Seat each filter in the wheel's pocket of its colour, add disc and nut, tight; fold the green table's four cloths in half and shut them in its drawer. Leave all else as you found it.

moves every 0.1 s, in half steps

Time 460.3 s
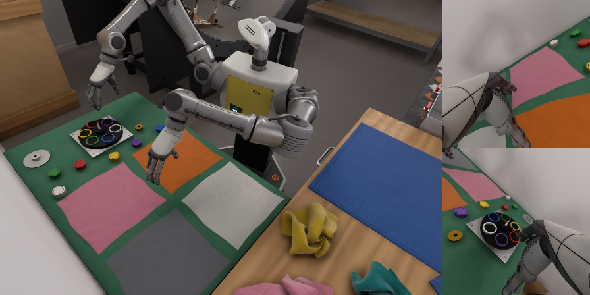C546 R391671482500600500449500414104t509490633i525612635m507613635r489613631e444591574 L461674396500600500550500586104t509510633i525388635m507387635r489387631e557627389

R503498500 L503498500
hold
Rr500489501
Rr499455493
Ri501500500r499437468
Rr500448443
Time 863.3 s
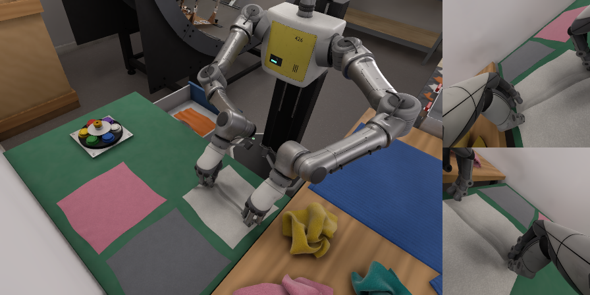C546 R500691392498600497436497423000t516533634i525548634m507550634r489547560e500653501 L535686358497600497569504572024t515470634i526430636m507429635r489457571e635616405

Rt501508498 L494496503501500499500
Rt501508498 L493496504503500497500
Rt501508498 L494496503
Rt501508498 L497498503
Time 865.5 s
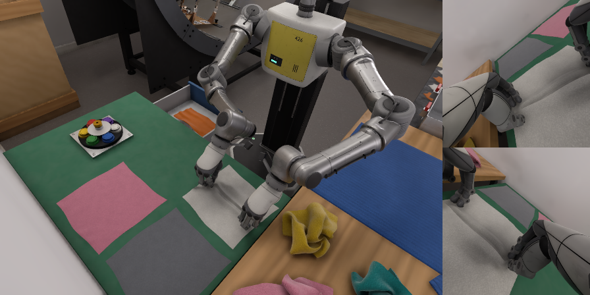C546 R500691392498600497436497423000t516533634i525548634m507550634r489547560e500653501 L534691359498600499570502572026t515471634i526428636m507428635r489457572e632618405

Rt501508498 L500504503
Rt501508498
Rt501508498 L500502503t500499500i500501500m500501500
Rt501508498 Lt501496500i500505500m500504500
Rt501508498 Lt501495500i500506500m500505500
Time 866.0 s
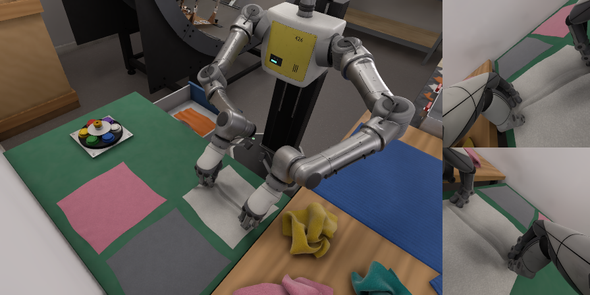C546 R500691392498600497436497423000t516533634i525548634m507550634r489547560e500653501 L534691359499600499570502572023t515470634i526431636m507431636r489457572e632619405

Rt501508498 Lt501495500i500506500m500505500
Rt501508498 Lt501494500i500506500m500505500
Rt501508498 Lt501493500i500507500m500505500
Rt501508498 Lt501492499i500507499m500506499
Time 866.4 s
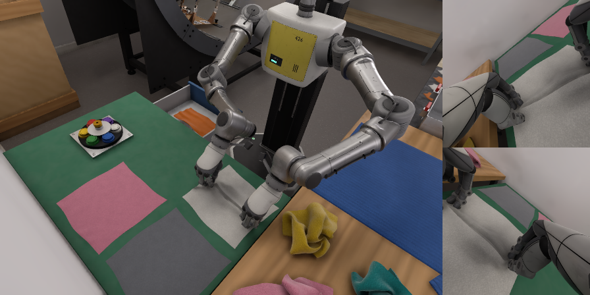C546 R500691392498600497436497423000t516533634i525548634m507550634r489547560e500653501 L534691359498600499570502572013t516466635i526437636m507437636r489457572e632619405

Rt501508498 Lt501491499i500508499m500506500
Rt501508498 Lt501492499i500508499m500505500
Rt501508498 Lm500505500
Rt501508498 Lt501494500i499506499m500506500
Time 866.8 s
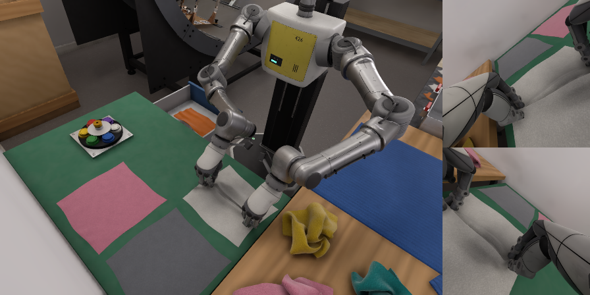C546 R500691392498600497436497423000t516533634i525548634m507550634r489547560e500653501 L534691359498600499570502572002t516462635i527444636m507443636r489457572e632619405

Rt501508498 Lt501493500i499505499m500506500
Rt501508498 Lt501495499i499504499m500503499
Rt501508498 Lt501490497i498506498m500505497r500499499
Rt501508498 Lt502485495i497508497m499508496r500500497
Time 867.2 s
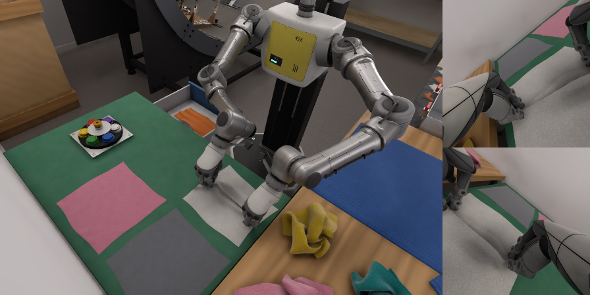C546 R500691392498600497436497423000t516533634i525548634m507550634r489547560e500653501 L534691359498600499569502572000t516461636i526446636m507445636r489456571e632619405

Rt501508498 Lt502483495r500500497
Rt501508498 Lt502483495r500500497
Rt501508498 Lt502483495r500500497
Rt501508498 Lt502484495r500500497
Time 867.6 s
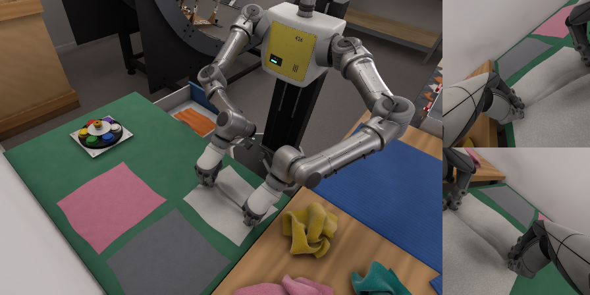C546 R500691392498600497436497423000t516533634i525548634m507550634r489547560e500653501 L534691359498600499570502572000t517461636i526446636m507446636r489457567e632619405

Rt501508498 Lt502484495r500500497
Rt501508498 Lt502484495r500499497
Rt501508498 Lt502484495r500499497
Rt501508498 Lt502484495r500499497
